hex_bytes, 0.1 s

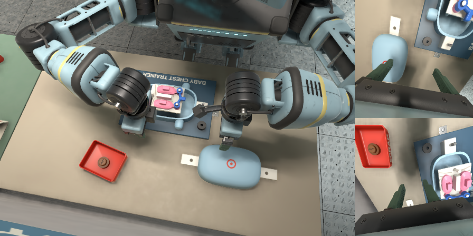R -109 634 237, 0 100 -1, 18 1 98, 46. L 126 633 227, 0 100 0, 17 0 99, 104. Base. Camera 741, -2 92 38, 100 2 0

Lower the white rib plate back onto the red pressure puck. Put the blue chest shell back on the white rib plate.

7287A67FE7FD8007F494B6ED7788018008008000CD800800800
